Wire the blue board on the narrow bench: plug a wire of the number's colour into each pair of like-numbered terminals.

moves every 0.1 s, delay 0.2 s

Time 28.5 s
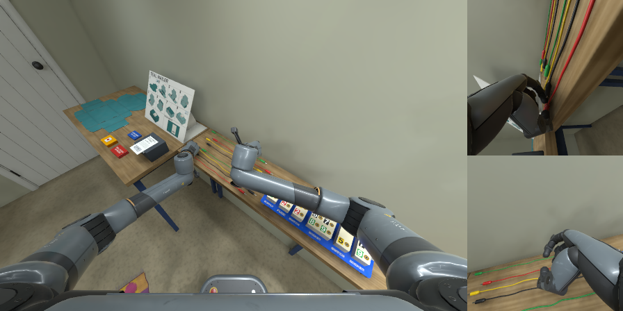C548 R511626375458569558588516545009t517528607i526564608m506544575r487540567e584600290 L440655396445568548451520415004t518469608i525440610m506456575r487460567e413604277 E500548

Lt500496500i500505500
Lt500496500i500505500
Lt500498498i500503498m500500499r500500499
Lt501495497i500506496m500500497r500500497
L498504499t501492495i499509494
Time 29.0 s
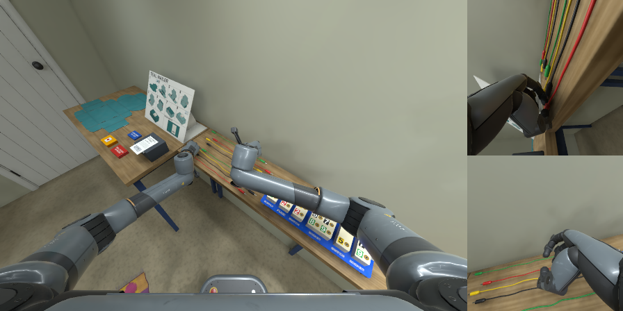C548 R511626375457569558588516545009t517528607i526564608m506544575r487540567e584600290 L440655396445568548451520415000t517466608i525444610m506456575r487460567e413604277 E500548

Lm500500497r500500497
Lm500500497r500500497
Lt502492497m500500497r500500497
Lm500500497r500500497
Li499510495m500500497r500500497
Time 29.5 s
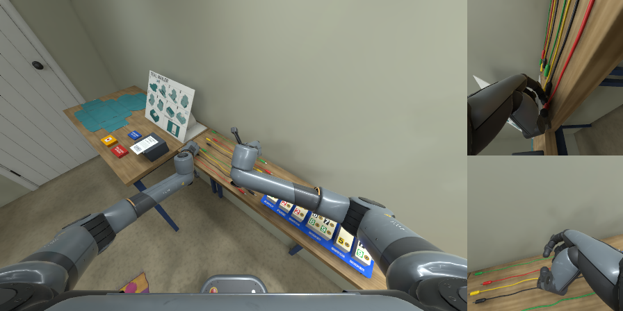C548 R511626375458569558588516545009t517528607i526564608m506544575r487540567e584600289 L440655396445568548451520415000t516466607i525444609m506456571r487460562e413604277 E500548

hold
R499500500500499499500t500495500i500505500 L498499499t503485493i499515491m500500497r500499498
R499501498499498497500 L498491499t505477486i498522483
R498501496498496494500 L498484499501497496500m500500497r500499499
R497501494498494492500 L499480497502492489500t505480489i499520486r500499498
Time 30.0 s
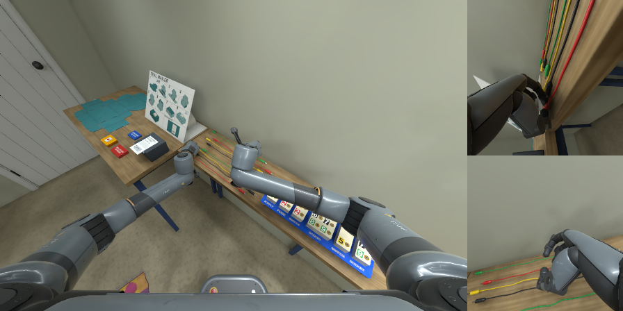C548 R511626375458570558588515546013t517526607i526567608m506544575r487540567e584600289 L440655396445569548451519415000t516466608i525445609m506456566r487459558e413604277 E500548

R497501493497492490500 L498484495503487484500t505484492i499516489m500500497r500499498
R496502491496490488500 L498489496504485481500t504487494i499513491m500499498
R495503491496490488500 L498495496504485480500r500499499
R495502491497490487500 L497497496504485480500m500499500
R495502491496490487500e502490508 L496497495504484480500
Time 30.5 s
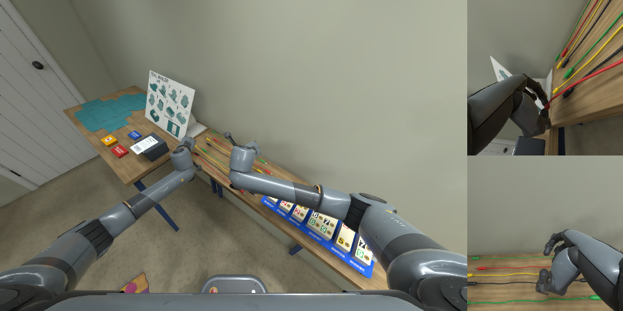C548 R509627371464580548582502557016t517524607i526569608m506544575r487540567e585598291 L439647394455579542475534409000t516466608i525445610m506455562r486458556e412606274 E500548

R495502491496489487500 L497496495504484480500e507508492
R495503491496489487500 L497497494504485480500
R495503490496490487500 L497497495504485480500
R495503490496490487500 L497497494504485480500
R494502491496490487500 L497497495504485480500
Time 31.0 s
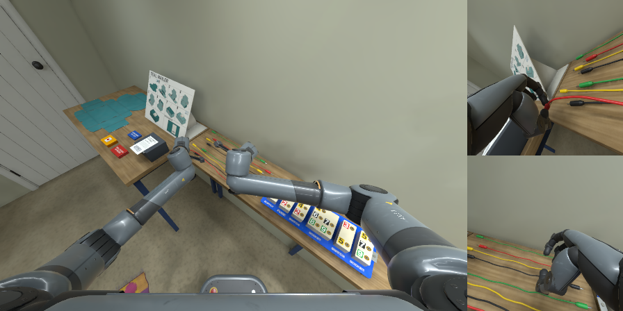C548 R507629365476590537568488573016t517524607i526569608m506544575r487540567e585594295 L438646391476589538516543411000t516466608i525445610m506455563r486457556e416611269 E500548

R494503491496489487500 L497498494503485480500
R494503490496489487500 L497497494503485480500
R495503490496490487500 L497497494504484480500
R494503490496490487500e495491509 L497498494504484480500
R494503490496490487500 L497498494504485480500
